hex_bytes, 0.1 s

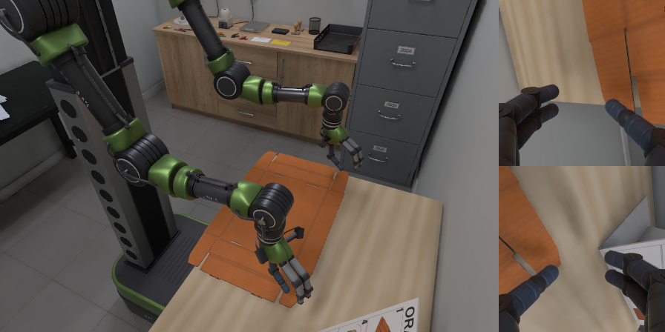R 77 734 417, 38 79 -48, 50 -61 -62, 50, tips 0 -34 145, 12 33 147, -12 33 147. L 301 734 862, 42 79 -45, -54 62 57, 50, tips 0 34 145, 12 -33 147, -12 -33 147. Base. Camera 1595, -2 64 76, 100 4 0

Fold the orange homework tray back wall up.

7FA7A383E80080080099280080080080080080080080080080C856844800800800995800800800800800800800800800800800800
